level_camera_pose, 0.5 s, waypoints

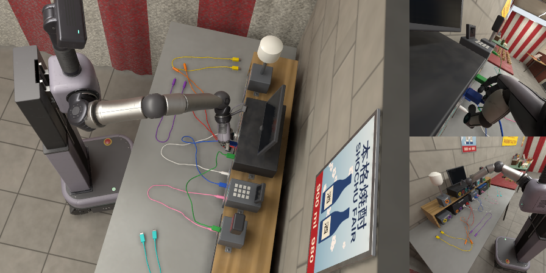R 222 1593 703, 39 91 -13, -24 -4 -97, 19, tips 13 17 91, 14 61 92, 5 36 58, -9 35 51. Base. Camera 1816, 6 91 42, 100 -7 0
R555898426539591487476496403019t500500500i500500500m500500500r500500500 B500500500

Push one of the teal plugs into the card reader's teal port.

R522885433539591487476496403019t501501500i500501500m500500503r500499504
